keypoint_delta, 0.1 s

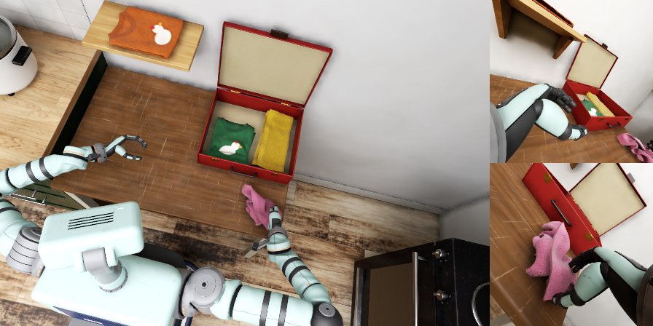R 252 1199 271, 9 97 21, 6 -22 97, 54, tips 13 6 105, 18 73 106, 3 72 105. L -232 1045 463, 92 32 -22, -23 0 -97, 37, tips 12 -14 105, 18 -64 105, 3 -63 105. Base. Camera 2036, 11 92 38, 99 -12 0

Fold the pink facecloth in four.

R500500500500498512499504489t500506500i500495500m500498500 L500500500499500496501500505t500501500i500500500m500500500 B500500500
